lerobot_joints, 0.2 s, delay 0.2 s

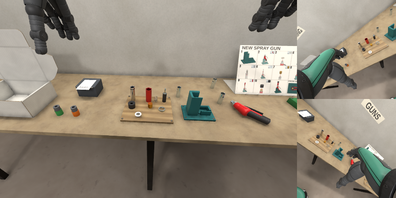R joints 127 55 -54 114 92 -115 57, 412 -197 1180, 0 0 -100, 100 0 0, 96, tips 15 -12 123, 21 106 124, 4 106 125, -13 107 122, -28 104 102. L joints 112 45 -48 107 76 -115 51, 487 184 1150, 0 0 -100, -100 0 0, 96, tips 15 12 123, 21 -106 124, 4 -106 125, -13 -107 122, -28 -104 102. Torso joints 155. Base. Head 0 22. Camera 200 2 1209, 81 0 -59, 0 -100 0
{"right_j1.pos": 126.8, "right_j2.pos": 55.1, "right_j3.pos": -54.1, "right_j4.pos": 114.4, "right_j5.pos": 92.3, "right_j6.pos": -115.2, "right_j7.pos": 57.2, "right_grip.pos": 100, "right_thumb_x.pos": 14.9, "right_thumb_y.pos": -12.0, "right_thumb_z.pos": 123.1, "right_index_x.pos": 21.1, "right_index_y.pos": 105.6, "right_index_z.pos": 124.2, "right_middle_x.pos": 3.9, "right_middle_y.pos": 106.3, "right_middle_z.pos": 125.3, "right_ring_x.pos": -12.6, "right_ring_y.pos": 106.7, "right_ring_z.pos": 121.6, "right_little_x.pos": -28.1, "right_little_y.pos": 104.4, "right_little_z.pos": 102.2, "left_j1.pos": 112.4, "left_j2.pos": 45.4, "left_j3.pos": -47.9, "left_j4.pos": 107.3, "left_j5.pos": 75.9, "left_j6.pos": -115.0, "left_j7.pos": 51.3, "left_grip.pos": 100, "left_thumb_x.pos": 15.1, "left_thumb_y.pos": 12.0, "left_thumb_z.pos": 123.1, "left_index_x.pos": 21.1, "left_index_y.pos": -105.7, "left_index_z.pos": 124.2, "left_middle_x.pos": 4.0, "left_middle_y.pos": -106.2, "left_middle_z.pos": 125.3, "left_ring_x.pos": -12.5, "left_ring_y.pos": -106.9, "left_ring_z.pos": 121.5, "left_little_x.pos": -28.1, "left_little_y.pos": -104.4, "left_little_z.pos": 102.2, "t1.pos": 154.9, "forward.pos": 0.0, "left.pos": 0.0, "turn_left.pos": 0.0, "pan.pos": 0.0, "tilt.pos": 22.3}

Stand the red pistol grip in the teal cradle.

{"right_j1.pos": 126.8, "right_j2.pos": 55.0, "right_j3.pos": -54.1, "right_j4.pos": 114.3, "right_j5.pos": 92.2, "right_j6.pos": -115.1, "right_j7.pos": 57.1, "right_grip.pos": 100, "right_thumb_x.pos": 14.9, "right_thumb_y.pos": -12.0, "right_thumb_z.pos": 123.1, "right_index_x.pos": 21.1, "right_index_y.pos": 105.6, "right_index_z.pos": 124.3, "right_middle_x.pos": 3.9, "right_middle_y.pos": 106.3, "right_middle_z.pos": 125.3, "right_ring_x.pos": -12.6, "right_ring_y.pos": 106.7, "right_ring_z.pos": 121.6, "right_little_x.pos": -28.2, "right_little_y.pos": 104.3, "right_little_z.pos": 102.2, "left_j1.pos": 112.5, "left_j2.pos": 45.3, "left_j3.pos": -47.9, "left_j4.pos": 107.1, "left_j5.pos": 75.9, "left_j6.pos": -115.1, "left_j7.pos": 51.3, "left_grip.pos": 100, "left_thumb_x.pos": 15.1, "left_thumb_y.pos": 12.0, "left_thumb_z.pos": 123.1, "left_index_x.pos": 21.1, "left_index_y.pos": -105.7, "left_index_z.pos": 124.2, "left_middle_x.pos": 4.0, "left_middle_y.pos": -106.2, "left_middle_z.pos": 125.3, "left_ring_x.pos": -12.5, "left_ring_y.pos": -106.9, "left_ring_z.pos": 121.5, "left_little_x.pos": -28.1, "left_little_y.pos": -104.4, "left_little_z.pos": 102.2, "t1.pos": 154.9, "forward.pos": 64.1, "left.pos": -86.1, "turn_left.pos": -0.9, "pan.pos": 0.0, "tilt.pos": 22.2}
